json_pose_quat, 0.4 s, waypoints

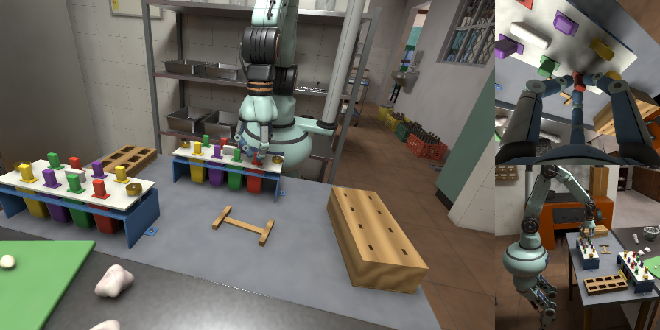R 387 39 127, 2 6 -100, -11 99 6, 18, tips 0 -16 145, 16 9 146, -15 9 146. Base. Camera 947 177 383, -86 -24 -45, -31 95 8
{"arm": {"position": [0.387, 0.039, 0.127], "rotation": [0.011, -0.055, 0.998, 0.029], "gripper": 0.018, "thumb": [0.000, -0.016, 0.145], "index": [0.016, 0.009, 0.146], "middle": [-0.015, 0.009, 0.146]}, "base": [0.000, 0.000, 0.000]}

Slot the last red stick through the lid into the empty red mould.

{"arm": {"position": [0.384, 0.038, 0.175], "gripper": 0.058, "thumb": [0.000, -0.038, 0.146], "index": [0.033, 0.019, 0.146], "middle": [-0.033, 0.019, 0.146]}}
